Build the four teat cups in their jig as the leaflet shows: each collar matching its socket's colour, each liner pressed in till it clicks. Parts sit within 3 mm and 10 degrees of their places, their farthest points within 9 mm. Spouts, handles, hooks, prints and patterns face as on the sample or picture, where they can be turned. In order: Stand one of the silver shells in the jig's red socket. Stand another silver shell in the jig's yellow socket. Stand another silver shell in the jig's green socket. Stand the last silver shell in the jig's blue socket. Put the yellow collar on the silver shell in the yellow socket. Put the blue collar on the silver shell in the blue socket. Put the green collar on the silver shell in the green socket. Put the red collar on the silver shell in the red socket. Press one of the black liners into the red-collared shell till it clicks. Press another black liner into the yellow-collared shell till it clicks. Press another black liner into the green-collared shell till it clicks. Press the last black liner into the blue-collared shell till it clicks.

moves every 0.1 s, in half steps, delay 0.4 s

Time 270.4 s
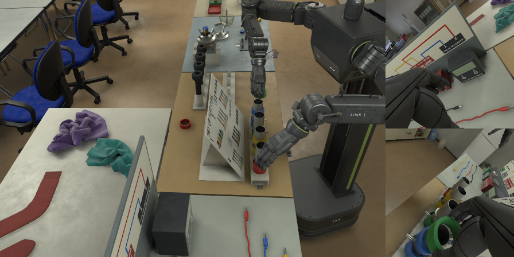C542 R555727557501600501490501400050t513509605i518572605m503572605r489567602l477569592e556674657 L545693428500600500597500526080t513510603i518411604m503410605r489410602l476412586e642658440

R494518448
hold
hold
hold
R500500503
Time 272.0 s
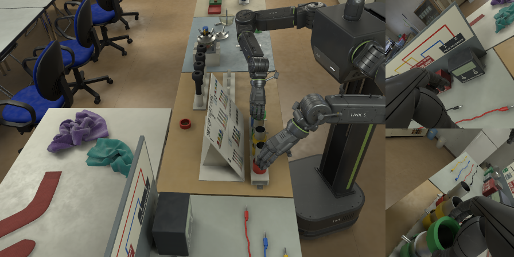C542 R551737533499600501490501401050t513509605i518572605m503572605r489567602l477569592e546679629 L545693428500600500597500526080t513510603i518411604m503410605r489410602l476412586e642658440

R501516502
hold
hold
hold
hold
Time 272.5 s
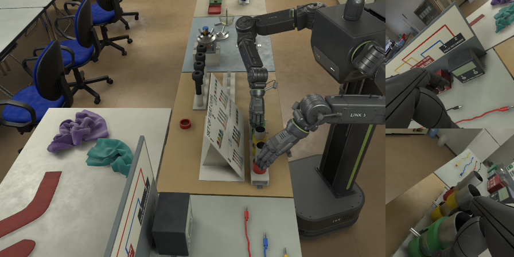C542 R551749533499600501490501400050t513509605i518572605m503572605r489567602l477569592e547686628 L545693428500600500597500526080t513510603i518411604m503410605r489410602l476412586e642658440

R501500502t500508499i500496500m500497500
R501494502500498500500t500501500i500501500m500500501
R503474503500496500500t500499500m500501500r500501500l500501500
R503448503500492500500t500499500i500502500m500502500r500502500l500502500
R501414504500488500500t500498500i500502500m500502499r500503500l500503500
R497392513500486500500t500497500i500503500m500503500r500504500l500503500
R486390537499482498500t500491500i500507500m500508500r500512500l500508499
R475402567499482498500t500487500i500509501m500513500r500514500l500511497e510442569
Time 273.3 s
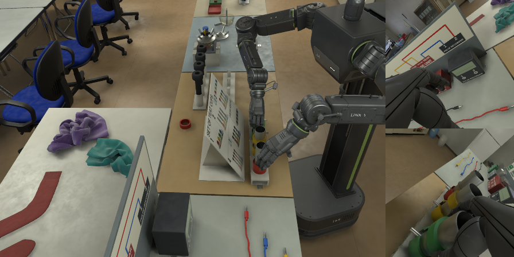C542 R551749533499600501491501400053t513507604i518573605m503573606r489567602l477569592e547686628 L545693428500600500597500526080t513510603i518411604m503410605r489410602l476412586e642658440

R462422593499482498500t500489500i500510500m500510500r500514500l500510496e519454590
R455436609500482500500m500505500l500507497
R453446616500482500500
R453450619500480500500t500499500i499500500
R451454620499480498500
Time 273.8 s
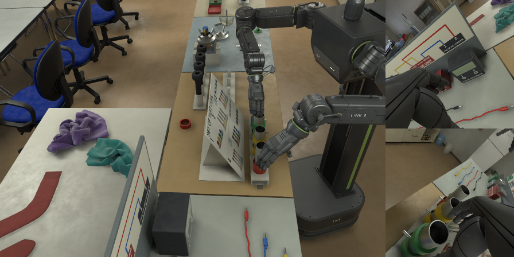C542 R549728539499600501502501400075t513496605i518583606m503584605r489581602l477581590e548673638 L545693428500600500597500526080t513510603i518411604m503410605r489410602l476412586e642658440

R451454620499480498500
R449456621500482497500e542494567 Le496496501
R449456621502482499500e538488556
R449456621502482499500
R451456617500482500500
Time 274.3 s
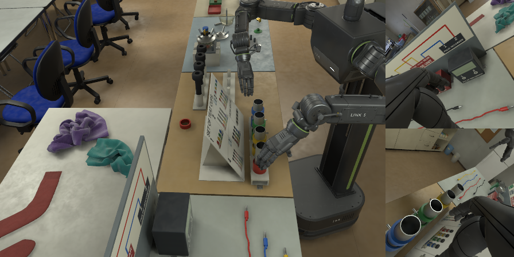C542 R540718559499600500514500401081t513492604i518586605m503587605r489587602l477585587e554671654 L545693428500600500597500526080t513510603i518411604m503410605r489410602l476412586e642658440

R458462604500484500500
R466470585500486500500
R479482553
R490490529
hold
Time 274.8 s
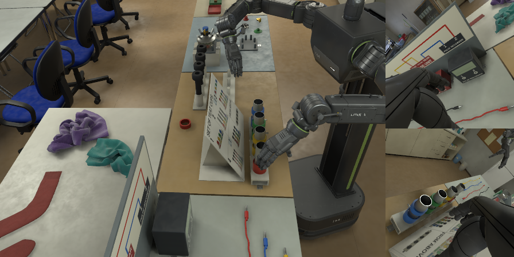C542 R530709583500600500527500404081t513492604i517586605m503587605r489587602l477585587e563670666 L545693428500600500597500526080t513510603i518411604m503410605r489410602l476412586e642658440

hold
R501500502
hold
B503500503
B511499510
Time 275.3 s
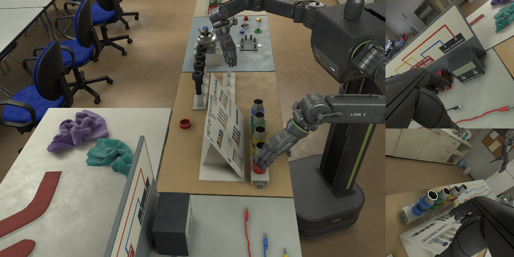C542 R525705594500600499533499405081t513492604i517586605m503587605r489587602l477585587e565669669 L545693429500600500597500526080t513510603i518411604m503410605r489410602l476412586e642658440

B523498520
B534498531
B543498539
B549497544
B551497546
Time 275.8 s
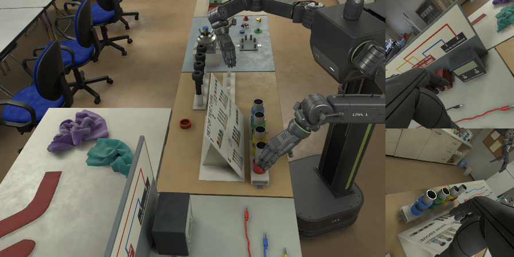C542 R523705592500600499534500406081t513492604i517586605m503587605r489587602l477585587e562669668 L546693426500600500596500528080t513510603i518411604m503410605r489410602l476412586e642658440

B549497545
B545498541
B538498535
B528498526
B515499515
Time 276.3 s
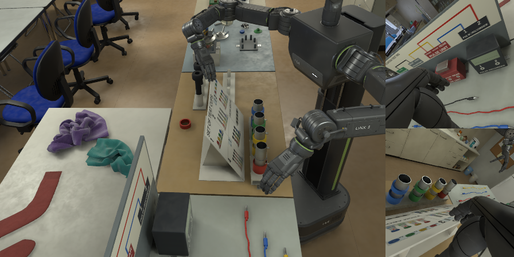C542 R497706566501600500548500412081t513492604i517586605m503587605r489587602l477585587e528669649 L544694406501600500591500542080t513510603i518411604m503410605r489410602l476412586e638658435

hold
hold
hold
hold
hold
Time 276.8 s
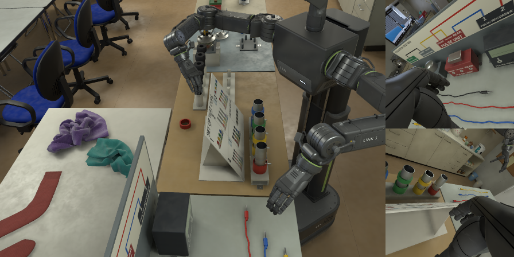C542 R483706547501600500556500417081t513492604i517586605m503587605r489587602l477585587e503669631 L546694393501600500587499550080t513510603i518411604m503410605r489410602l476412586e637658430

hold
hold
hold
R497524513500498500500
R486554521500496500500
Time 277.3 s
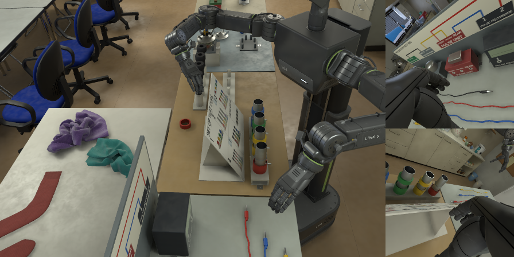C542 R484705548500600500556500417081t513492604i517586605m503587605r489587602l477585587e503669631 L546693393500600500587500550080t513510603i518411604m503410605r489410602l476412586e637658430

R475588533500494500500
R472608541500492500500
R471620547500490500500
R471624550500490500500e503538500
R470624548500490503500e501538494
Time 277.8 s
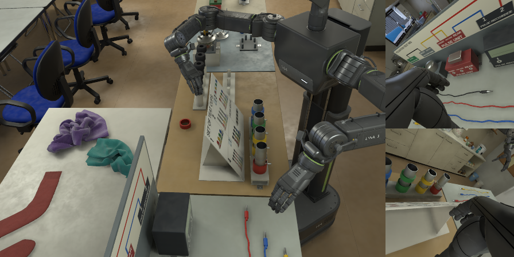C542 R482712550500600500557500418081t513492604i517586605m503587605r489587602l477585587e504672632 L547693393500600500587500550080t513510603i518411604m503410605r489410602l476412586e637658430

R468624549500490503500e498538488
R470624548501490502500e496538483
R470624548501490502500
R470624548501490502500
R470620548500490503500 L501498502
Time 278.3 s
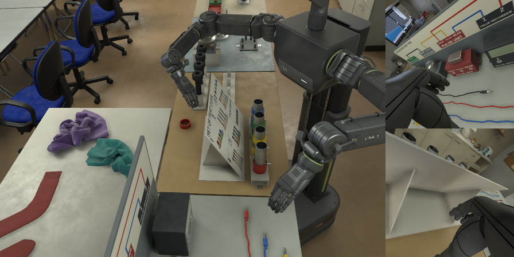C542 R476735559501600500562499422081t513492604i517586605m503587605r489587602l477585587e504678633 L546693393500600500587500550080t513510603i518411604m503410605r489410602l476412586e637658430

R475606542500490503500
R480584532
R488552520501496502500
R495526512
hold
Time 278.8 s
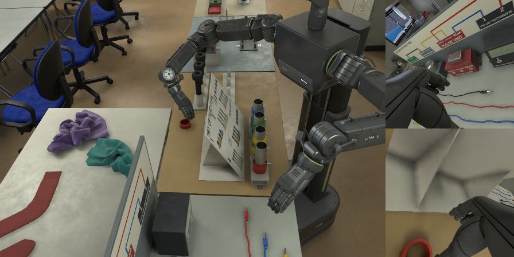C542 R470760568501600500568499427081t513492604i517586605m503587605r489587602l477585587e504687628 L546693393500600500587500550080t513510603i518411604m503410605r489410602l476412586e637658430

hold
hold
hold
hold
R502498499
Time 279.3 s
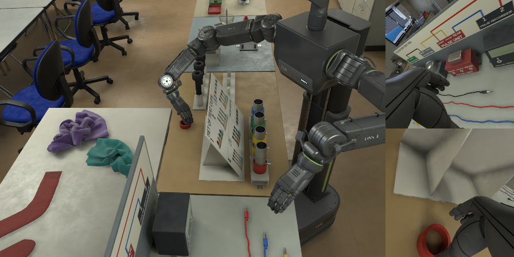C542 R467769572500600500570500428081t513492604i517586605m503587605r489587602l477585587e504693624 L546693393500600500587500550080t513510603i518411604m503410605r489410602l476412586e637658430

R502496499
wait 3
R501518502t500502500i500498500m500497500r500498500l500498501
R500538500t500507500i500493500m500492500r500492500l500493503
R500550500500498500500t500511501i500489500m500488500r500489500l500490504
R500546500t500510500i500489500m500488500r500489500l500488503
R501534502t500509499i500489500m500488500r500489500l499488501
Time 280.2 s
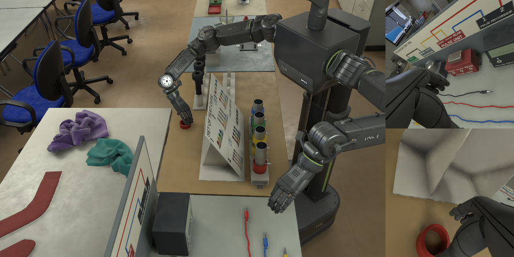C542 R467769572500600500570500428081t513492604i517586605m503587605r489587602l477585587e503693624 L546693393500600500587500550080t513510603i518411604m503410605r489410602l476412586e637658430

R501520502t500509500i500489500m500488500r500489500l499492499
Rt500510500i500489500m500488500r500488500
Rt500504500i501500500m500501500r500497500l500503499
Rt500512500i500499500m500502500
R501500502t501518499i500497499m500500499
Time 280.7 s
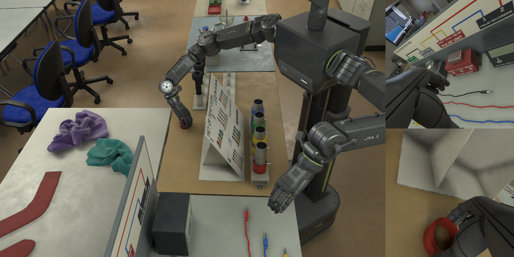C542 R467777571500600500570500429055t513504605i517572606m503572605r489573602l477568593e504698620 L546693393500600500587500550080t513510603i518411604m503410605r489410602l476412586e637658430

R503478497i500494499m500497499e499482508
R506450492499502498500i500491500m500493499r500498500l500499500e495468519
R512416477499504498500i500489500e497452531
R521390462e495446532
R527378447500504500500t500515499l500499500e497448528
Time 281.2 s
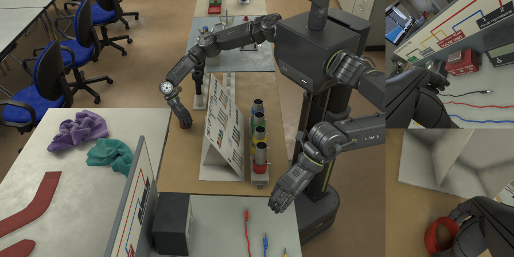C542 R467778571500600500570500429052t513507605i518571605m503571606r489566603l477567592e504698619 L546693393500600500587500550080t513510603i518411604m503410605r489410602l476412586e637658430

R529374438500504500500e493446516
R531376433
R532378432499504498500
R534378431499504498500
R534378431499506498500
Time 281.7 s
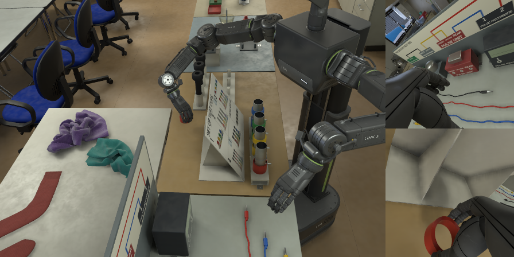C542 R469762566500600500569500428051t513507605i518571606m503570606r489564603l477566592e503689625 L546693393500600500587500550080t513510603i518411604m503410605r489410602l476412586e637658430

R535380430
R537380428499504498500e486458473
R539382427500504500500e485456466
R544386428500504500500e484454461
R557396425499504498500e486458457
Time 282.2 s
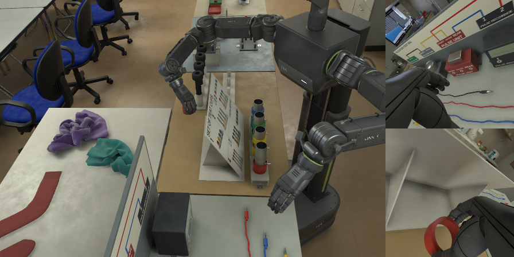C542 R475737552500600500567500425051t513507605i518571606m503570606r489564603l477566592e501680626 L546693393500600500587500550080t513510603i518411604m503410605r489410602l476412586e637658430

R572410423499504498500
R589434419499504498500
R603462418500504500500
R609492419500504500500
R613514420499504498500e490492444
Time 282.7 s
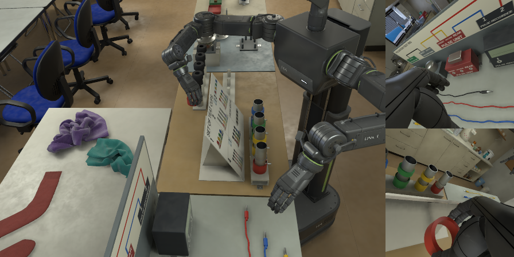C542 R483713537500600500564500423051t513507605i518571606m503570606r489564603l477566592e498671619 L546693393500600500587500550080t513510603i518411604m503410605r489410602l476412586e637658430

R612534422499504498500t502516499i499491499
R610548423497504500500
R607558425497504500500
R607562428497504500500
R607562428499504498500
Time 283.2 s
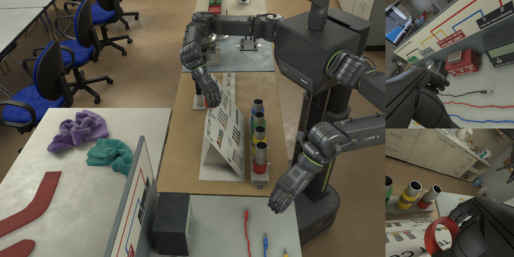C542 R505707518500600500562501421051t513507605i518571606m503570606r489564603l477566592e496667606 L546693393500600500587500550080t513510603i518411604m503410605r489410602l476412586e637658430

R605564427499506498500e506516402
R605564427e512514395
R604564428497504500500t499516498
R591558438
R573546450498502501500
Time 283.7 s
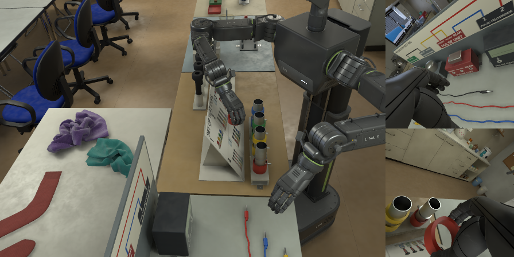C542 R525717503500600500560500420051t514507605i517571605m503570606r489564603l477566592e495669593 L546693393500600500587500550080t513510603i518411604m503410605r489410602l476412586e637658430

R546530470
R523514487497502500500
hold
R503500503
hold
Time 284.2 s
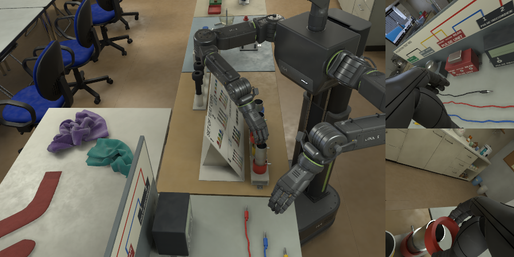C542 R544729489500600500558500418051t513507604i517571605m503570606r489564603l477566592e498672573 L547693393500600500587500550080t513510603i518411604m503410605r489410602l476412586e637658430

hold
R500508500503500500500
R500518500
R500536500
R500550503
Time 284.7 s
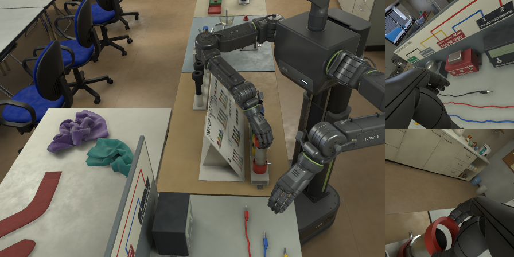C542 R547731487500600499557499418051t512507604i517571605m503570606r489564603l477566592e499673571 L546693393500600500587500550080t513510603i518411604m503410605r489410602l476412586e637658430

R500566503e505532493
R500572503500500500500
R500568503
R503554503
R503536503
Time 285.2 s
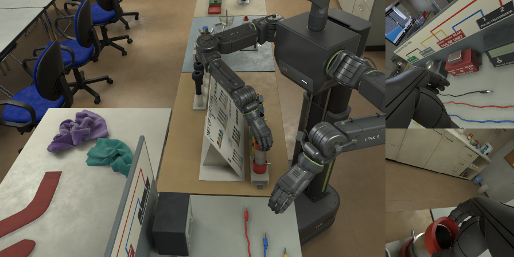C542 R547736486500600501557501418051t512507604i517571605m503570606r489564603l477566592e500676569 L546693393500600500587500550080t513510603i518411604m503410605r489410602l476412586e637658430

R503522503
hold
hold
hold
hold
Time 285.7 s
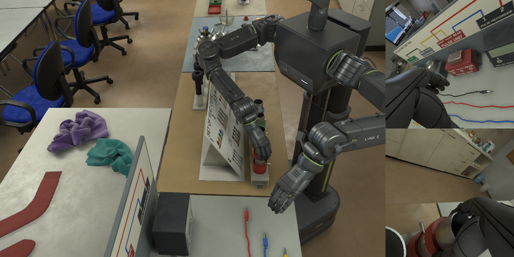C542 R547748486500600501557501418051t512507604i517571605m503570606r489564603l477566592e501683568 L546693393500600500587500550080t513510603i518411604m503410605r489410602l476412586e637658430

R500500503t501508500i500495500m501497499
R500494503500502500500t500501500i500501500m500500501
R500474503500508500500t500499500m500501500r500501500l500501500
R499448506500516500500t500499500i500502500m500502500r500502500l500502500
R498414507500526500500t500498500i500502500m500502500r500503500l500503500
R493390516500536500500t500497500i500503500m500503500r500504500l500504500e485432525
R473390540500542500500t500493500i500508500m500508500r500513500l500512498e479430551
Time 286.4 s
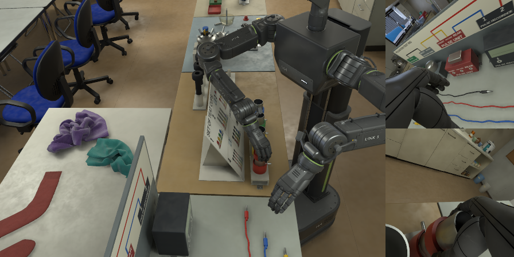C542 R547749486500600501557500418052t512506604i517571605m503570606r489564603l477566592e501683568 L546693393500600500587500550080t513510603i518411604m503410605r489410602l476412586e637658430

R454402566500544500500t500492500i500509500m500510499r500516500l500514497e476438581
R437424590500544500500l500511497e476450610
R427438604500542500500
R422448610502542499500
R419452610502542499500
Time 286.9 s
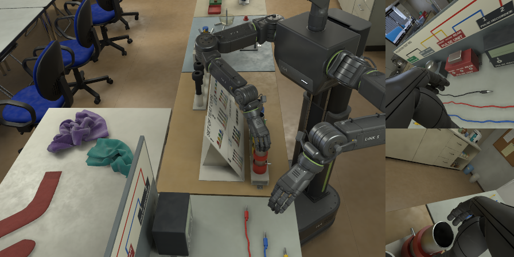C542 R545733488500600501540501409061t512502604i517576605m503575606r489570603l477572592e498674573 L547693393500600500587500550080t513510603i518411604m503410605r489410602l476412586e637658430

R419454610502544499500
R418456611501544502500e521480640
R419458613501544502500e531484640
R419460613503544500500e540488635
R419462615502544499500e552494630
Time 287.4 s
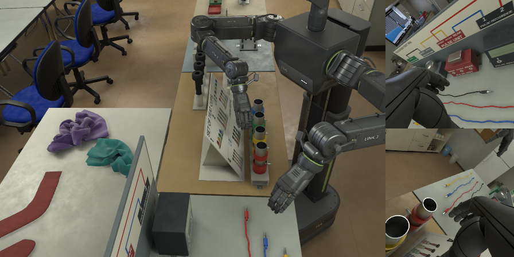C542 R531720508501600500511500401075t512496604i517583605m503583605r489583603l477583589e495666598 L546693393500600500587500550080t513510603i518411604m503410605r489410602l476412586e637658430

R417464614502542499500
R417472617502542499500
R420480620503542500500
R424488622501544502500
R429496625501544502500
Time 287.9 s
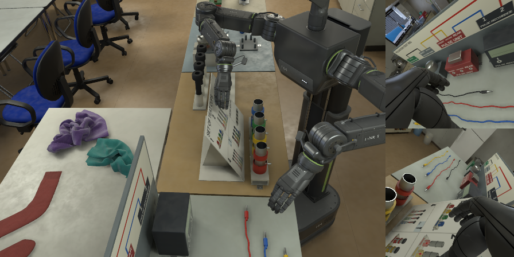C542 R514711530501600500480500402075t512496604i517583605m503583605r489583603l477583589e502663626 L546693393500600500587500550080t513510603i518411604m503410605r489410602l476412586e637658430

R436504630501544502500
R441514633503544500500
R451524636503544500500
R459534637503544500500
R469544636502544499500e606532558
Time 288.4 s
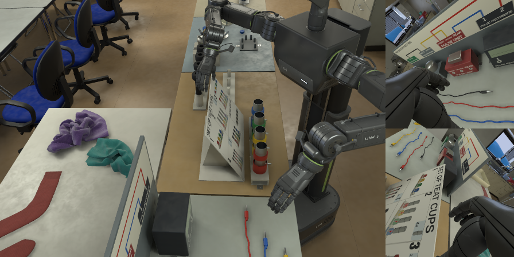C542 R498707554501600499451500413075t512496604i517583605m503583605r489583603l477583589e517667649 L546693393500600500587500550080t513510603i518411604m503410605r489410602l476412586e637658430

R478552634500544500500e609536548
R487558632500544500500e607530539
R491558628501542502500e602524530
R494552613503538500500e586514523
R497542591503530500500e567510515
